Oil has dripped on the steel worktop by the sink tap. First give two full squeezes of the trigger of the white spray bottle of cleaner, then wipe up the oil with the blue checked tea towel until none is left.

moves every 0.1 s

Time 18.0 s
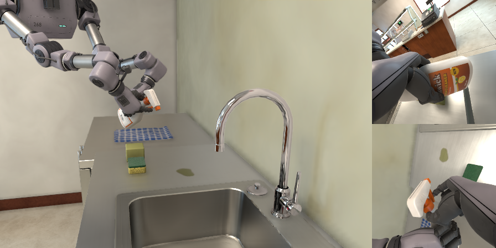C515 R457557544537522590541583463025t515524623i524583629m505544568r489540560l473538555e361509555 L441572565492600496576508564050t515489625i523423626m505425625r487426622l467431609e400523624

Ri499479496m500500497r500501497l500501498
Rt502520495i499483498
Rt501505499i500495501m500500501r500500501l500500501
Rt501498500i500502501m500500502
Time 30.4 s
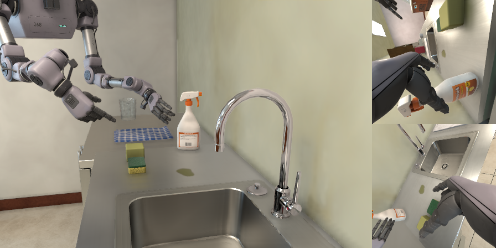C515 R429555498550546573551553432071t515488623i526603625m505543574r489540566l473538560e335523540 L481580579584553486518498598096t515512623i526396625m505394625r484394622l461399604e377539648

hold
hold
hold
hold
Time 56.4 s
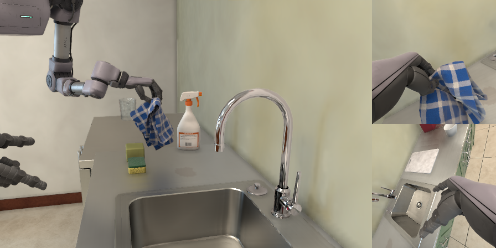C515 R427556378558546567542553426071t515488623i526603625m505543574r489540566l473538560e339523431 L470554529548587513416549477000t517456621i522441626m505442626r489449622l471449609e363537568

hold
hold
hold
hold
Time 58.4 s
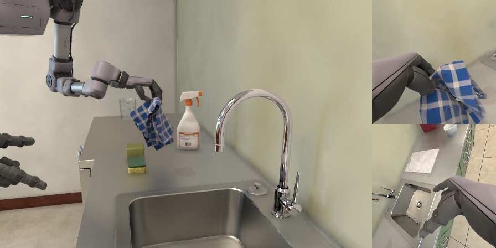C515 R427556378558546567542553426071t515488623i526603625m505543574r489540566l473538560e339523431 L470554529548587513416549477000t517456621i522441626m505442626r489449622l471449609e363537568

hold
hold
hold
hold
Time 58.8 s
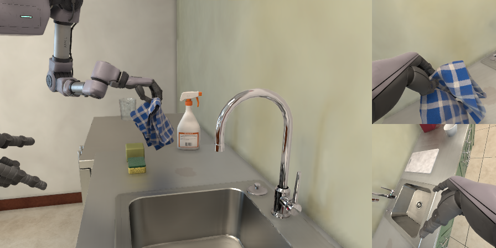C515 R427556378558546567542553426071t515488623i526603625m505543574r489540566l473538560e339523431 L470554529548587513416549477000t517456621i522441626m505442626r489449622l471449609e363537568

hold
hold
B499501500
B496503501
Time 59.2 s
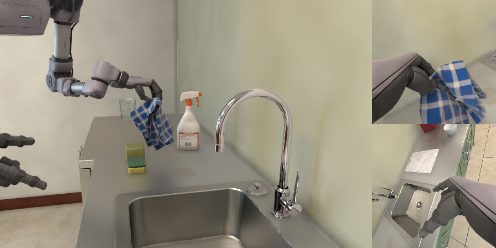C515 R427555378558546567542553426071t515488623i526603625m505543574r489540566l473538560e339523431 L470554530548587513416549477000t517456621i522441626m505442626r489449622l471449609e363537568

B490508502
L500500501 B483515504
B476521505
B470527506
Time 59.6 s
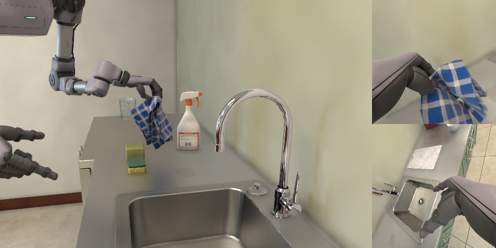C515 R428555390557546568543553427071t515488623i526603625m505543574r489540566l473538560e339523440 L469554542547587514416549476000t517456621i522441626m505442626r489449622l471449609e362537577

B464532507
B459536509
L500500501 B454540510
B451542510
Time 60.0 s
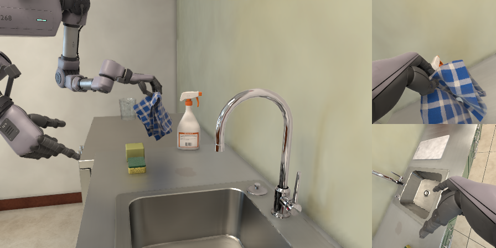C515 R429555413556546569545553428071t515488623i526603625m505543574r489540566l473538560e340523463 L467554566547587515417549474000t517456621i522441626m505442626r489449622l471449609e359537601

B450543511
B449544511
B448545511
B447546511
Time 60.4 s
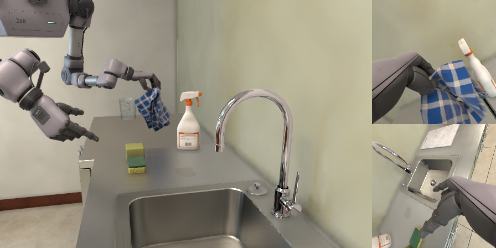C515 R430556450553546571548553430071t515488623i526603625m505543574r489540566l473538560e339523493 L462554604546587516418549471000t517456621i522441626m505442626r489449622l471449609e354537631

B450543511
B453541510
B456539509
B460535508
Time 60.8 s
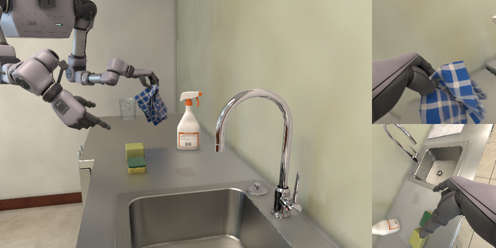C515 R430556479551546572550553431071t515488623i526603625m505543574r489540566l473538560e337523520 L457554634546587518419549469000t517456621i522441626m505442626r489449622l471449609e348537659

B464530508
B471525507
B478520505
B485514503
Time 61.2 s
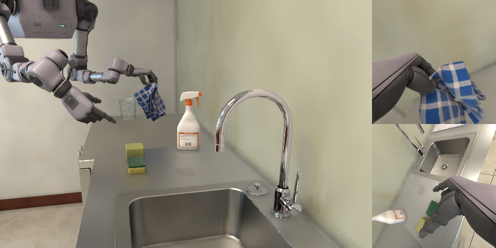C515 R429556497550546573551553432071t515488623i526603625m505543574r489540566l473538560e336523537 L454554652546587519419549467000t517456621i522441626m505442626r489449622l471449609e344537677

B491508502
hold
hold
hold
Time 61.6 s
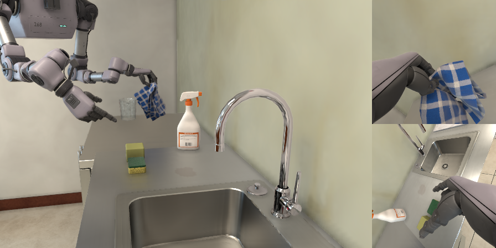C515 R429555498550546573551553432071t515488623i526603625m505543574r489540566l473538560e336523540 L454554654546587519420549467000t517456621i522441626m505442626r489449622l471449609e343537680

hold
hold
hold
hold
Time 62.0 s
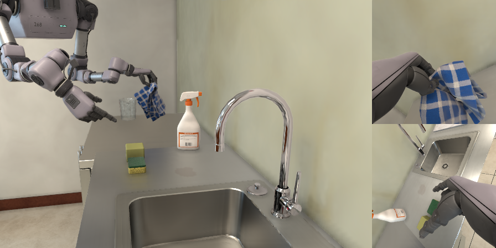C515 R429556498550546573551553432071t515488623i526603625m505543574r489540566l473538560e336523540 L454554654546587519420549467000t517456621i522441626m505442626r489449622l471449609e343537679

hold
hold
hold
hold
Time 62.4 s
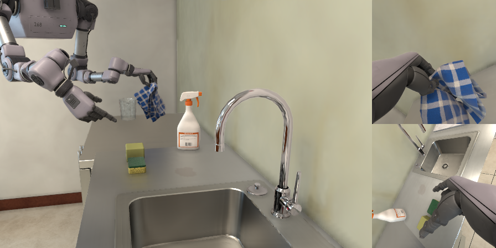C515 R429555498550546573551553432071t515488623i526603625m505543574r489540566l473538560e336523540 L454554654546587519420549467000t517456621i522441626m505442626r489449622l471449609e343537679

hold
L500505500500501501500
L499512501499502503500
L499523502499504505500
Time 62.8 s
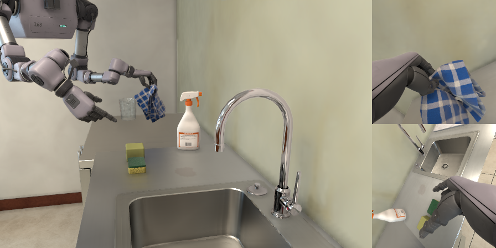C515 R429555498550546573551553432071t515488623i526603625m505543574r489540566l473538560e336523540 L453558654543588517417547468000t517456621i522441626m505442626r489449622l471449609e343537681

L498532503499505507500
L496540505498506508500
L494545508497507510500
L491547512497506511500
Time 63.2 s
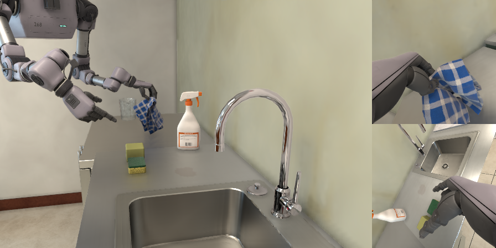C515 R429556498550546573551553432071t515488623i526603625m505543574r489540566l473538560e336523540 L451576657532594511409534475000t517456621i522441626m505442626r489449622l471449609e344535689

L490545513496505511500
L488543515496504511500
L487540517497503510500
L485538515498502509500
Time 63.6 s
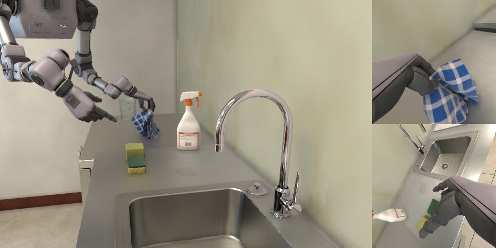C515 R429556498550546573551553432071t515488623i526603625m505543574r489540566l473538560e336523540 L445595663518598505404519479000t517456621i522441626m505442626r489449622l471449609e345533697

L484534511498501508500
L483530505498500507500
L483527501498500507500
L483525497498500506500
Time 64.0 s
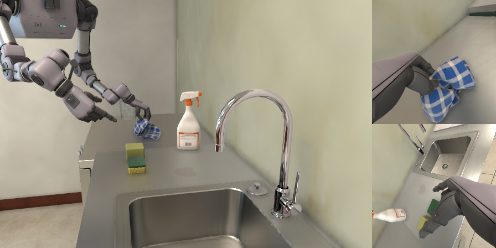C515 R429556498550546573551553432071t515488623i526603625m505543574r489540566l473538560e336523540 L438607665509600502403509479000t517456621i522441626m505442626r489449622l471449609e344532698

L484524496499500505500
L484522496499500505500
L487518497499500504500
L491513499499500503500
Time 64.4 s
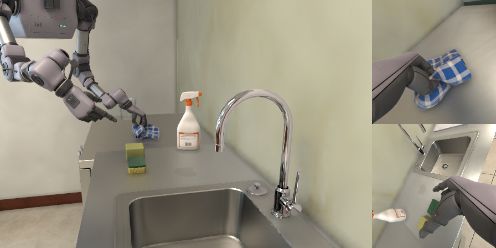C515 R429556498550546573551553432071t515488623i526603625m505543574r489540566l473538560e336523540 L431617663501600500402501479000t517456621i522441626m505442626r489449622l471449609e342533694

L494508499
L497504500500500501500
L499502500
hold
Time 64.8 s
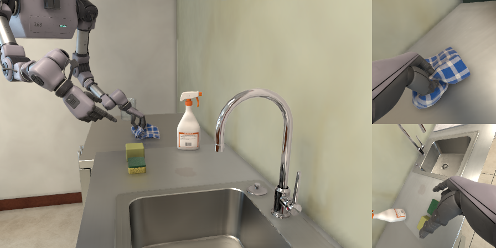C515 R429556498550546573551553432071t515488623i526603625m505543574r489540566l473538560e336523540 L430618663500600500402500479000t517456621i522441626m505442626r489449622l471449609e342533693

hold
hold
hold
hold
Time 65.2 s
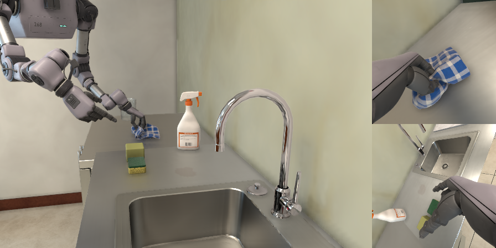C515 R429556498550546573551553432071t515488623i526603625m505543574r489540566l473538560e336523540 L430618663500600500402500479000t517456621i522441626m505442626r489449622l471449609e342533693

hold
hold
Lt502479490i498521492
Lt501488495i499513495m500505497r500496500l499494501
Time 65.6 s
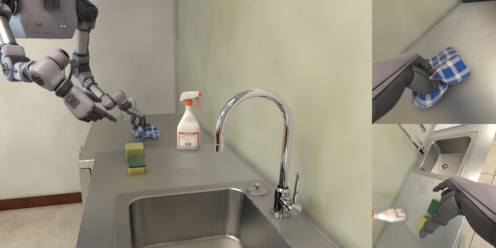C515 R429555498550546573551553432071t515488623i526603625m505543574r489540566l473538560e336523540 L430618663500600500402500479000t517456621i521441626m505442626r489449622l471449609e342533693

Lt499508501i500498498m500494498r499490500l497486501
Lt498521503i501488499m500489499r498477501l497483501
Lt498524503i501486499m500487499r498481500l497484499
Lt499519502r499486499l498490499
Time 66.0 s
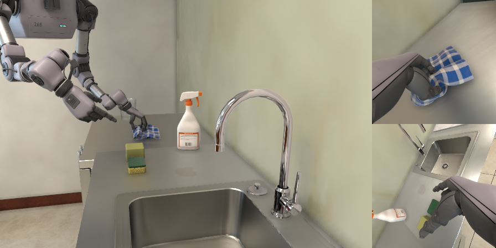C515 R429556498550546573551553432071t515488623i526603625m505543574r489540566l473538560e336523540 L430618663500600500402500479031t515475624i523429625m505430625r487428622l467430610e342533693

Lt500508501i500496500r499493498
Lt500502500
Lm500499500r500499500l500498500
L500498500t500503500i500496500m500496500r500498501l499495500
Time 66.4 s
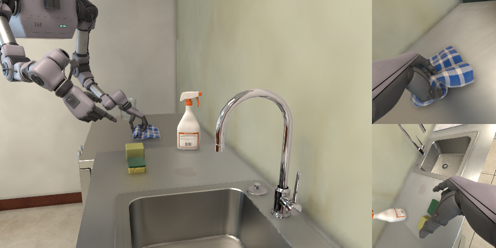C515 R429555498550546573551553432071t515488623i526603625m505543574r489540566l473538560e336523540 L430618663500600500402500479037t515479624i523427625m505427625r487424621l466426609e342533693

L500496500t500502500i500498500m500498500r500501501l500498500
L500492500t500505500i500495500m500495500r500497501l499496500
L500488500t500502500i500499500m500499500r500499500l500499500
L500484500t500505500i500496500m500496500r500496500l499496500
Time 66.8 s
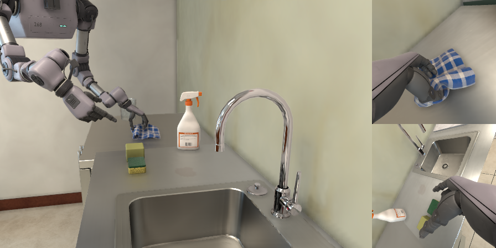C515 R429555498550546573551553432071t515488623i526603625m505543574r489540566l473538560e336523540 L430614663500600500402500479045t515483624i523423625m505423625r486422622l466423609e341532694

L501482500501500498500t500502500i500499500m500499500r500499500l500498500
L503477500501500496500t500505500i500495500m500495500r500496500l499495500
L504473501501500494500t500501500i500499500m500499500r500499500l500499500
L507469502502500491500t500504500i500496500m500496500r500496500l499496500
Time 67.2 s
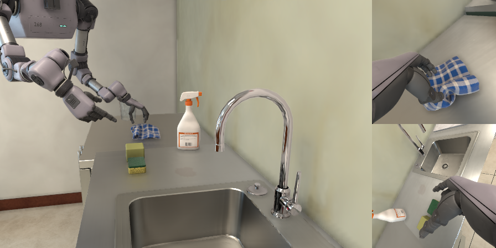C515 R429556498550546573551553432071t515488623i526603625m505543574r489540566l473538560e336523540 L432603664507600501402507479053t515487624i524420625m505419625r486419622l465419609e338531697

L508467502502500490500t500506500i501494500m500494500r499494500l499494500
L507468501502500490500t500510500i501490500m500490500r499491500l498492499
L506473501502500491500t500511500i501489500m500489500r499489500l498492498
L505481501502500493500t500510500i501491500m500490500r499490500l499493498
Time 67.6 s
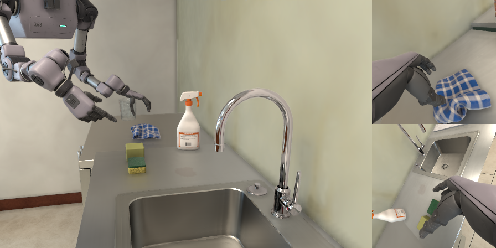C515 R429555498550546573551553432071t515488623i526603625m505543574r489540566l473538560e336523540 L435591664520598504404520479071t515496624i524410625m505410625r485410622l463410608e335528699

L504489501501500496500m500494500
L502495500
L500498500i500499500
hold
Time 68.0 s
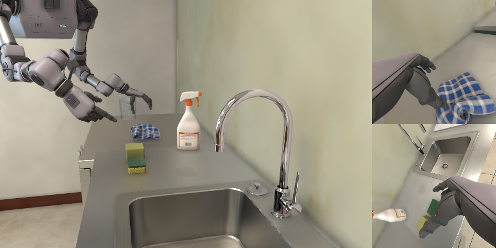C515 R429555498550546573551553432071t515488623i526603625m505543574r489540566l473538560e336523540 L436588665523597505405524480083t515502624i525405625m505404625r485404622l462406607e335528700

hold
hold
hold
hold
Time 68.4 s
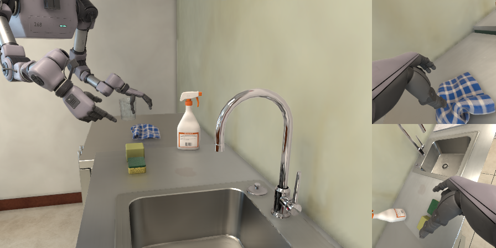C515 R429556498550546573551553432071t515488623i526603625m505543574r489540566l473538560e336523540 L436588665523597505405524480083t515502624i525404625m505404625r485404622l462406607e335528700

hold
hold
hold
hold
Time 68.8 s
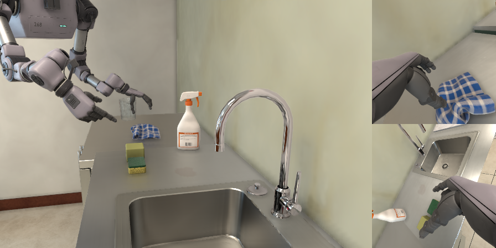C515 R429556498550546573551553432071t515488623i526603625m505543574r489540566l473538560e336523540 L436588665523597505405524480083t515502624i525404625m505404625r485404622l462406607e335528700

hold
hold
hold
hold
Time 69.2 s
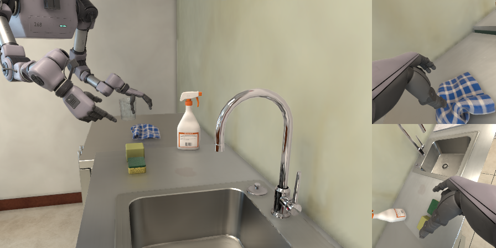C515 R429555498550546573551553432071t515488623i526603625m505543574r489540566l473538560e336523540 L436588665523597505405524480083t515502624i525404625m505404625r485404622l462406607e335528700

done
